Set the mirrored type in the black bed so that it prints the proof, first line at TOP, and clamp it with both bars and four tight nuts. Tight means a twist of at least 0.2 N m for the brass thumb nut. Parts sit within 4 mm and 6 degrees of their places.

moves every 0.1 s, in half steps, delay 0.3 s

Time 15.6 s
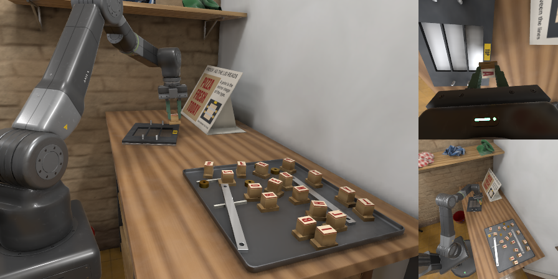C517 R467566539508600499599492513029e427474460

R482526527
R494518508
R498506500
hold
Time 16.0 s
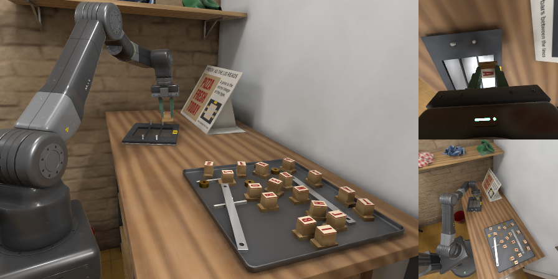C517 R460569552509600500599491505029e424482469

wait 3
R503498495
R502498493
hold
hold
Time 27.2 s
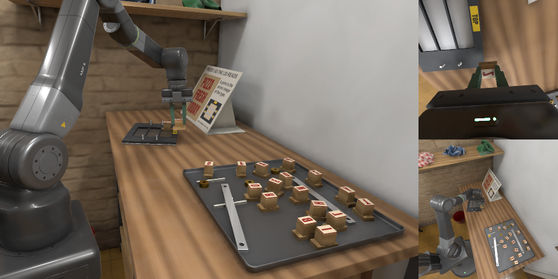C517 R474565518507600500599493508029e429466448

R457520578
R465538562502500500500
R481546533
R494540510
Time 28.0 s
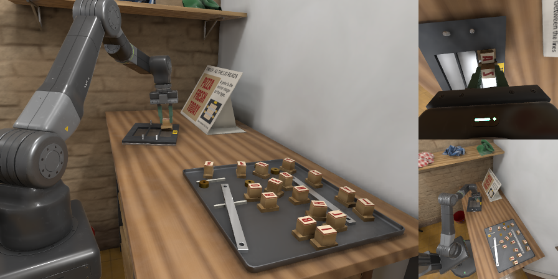C517 R460575545509600500599491506029e424479466

hold
hold
R501496496
R503496495
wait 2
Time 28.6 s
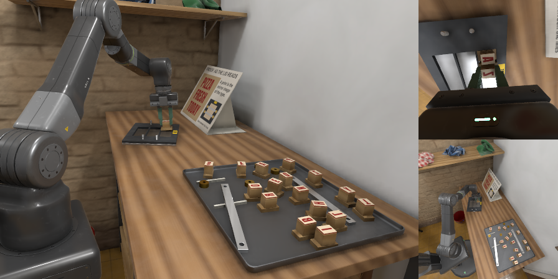C517 R460575545509600500599491506029e424479466

hold
R498500500
R498502500500502500500
R500506500
R500506498
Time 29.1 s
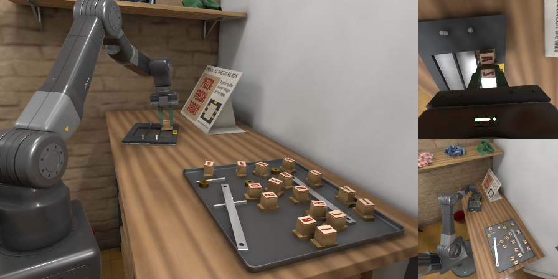C517 R460575545509600500599491506029e425479466

R497504497
R495502497
R497504497499500506500
R500506498501500512500
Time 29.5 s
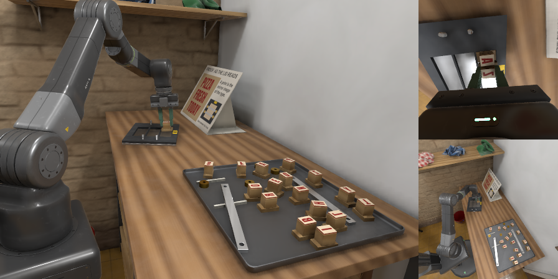C517 R460577545509600500599491505029e425480466

R500508500501500512500
R500506500500500510500
hold
hold
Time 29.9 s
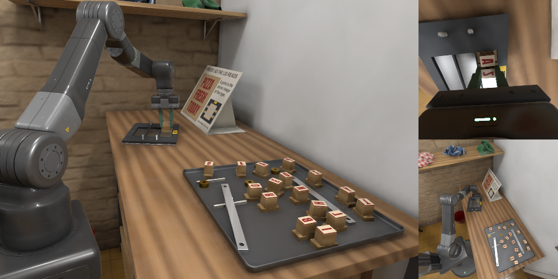C517 R460578545502600500600498505029e426481467

hold
R498500499500500500511
hold
hold
hold
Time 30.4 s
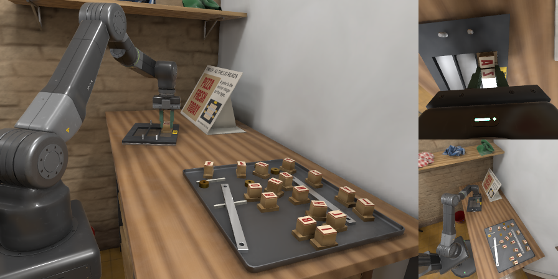C517 R460579545500600500600500506029e427482468

hold
hold
R501482498
R501458498
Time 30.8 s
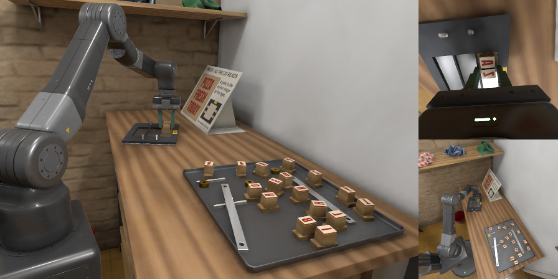C517 R460579546500600500600500506040e427482468

R515444484500498500500
R542446459500492500503
R567464437500484500500
R581482425500472500500
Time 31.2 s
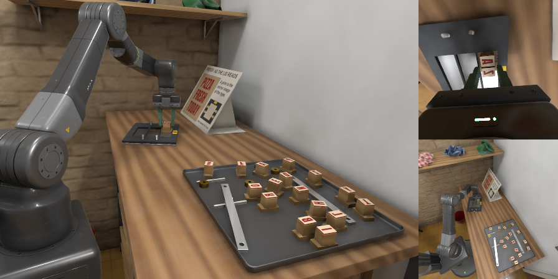C517 R460574545500600500600500506040e427479465

R584494422500464500500
R584498420500460500500
R584498420500458500500
R586498420500456500500
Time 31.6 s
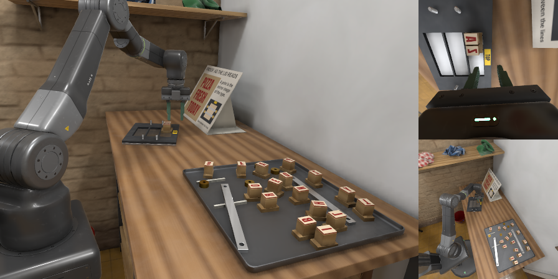C517 R475567532500600500598500521043e434473456

R586498420500456500500
R584498420500456500500
R584496420500456498500
R586496420500458498500
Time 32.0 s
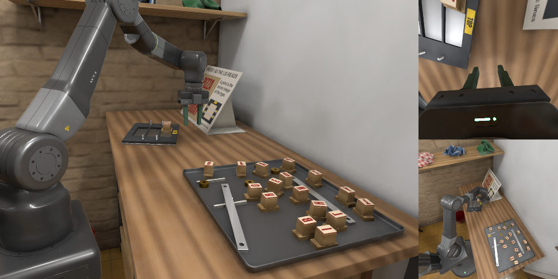C517 R496567514500600500584500554043e443470448

R586498420500458500500
R584500420500456500500
R584498422500456498500
R584498422500458498500
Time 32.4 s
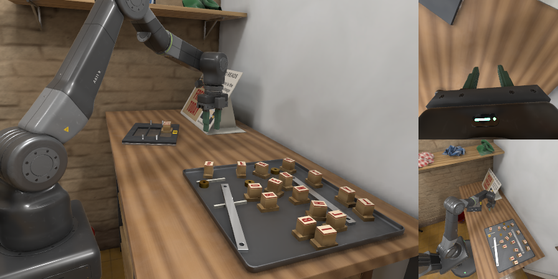C517 R514567497500600500563500578043e451469442

R584498422498458500500
R584498420498456500500
R584498420500456498500
R584498422500456498500
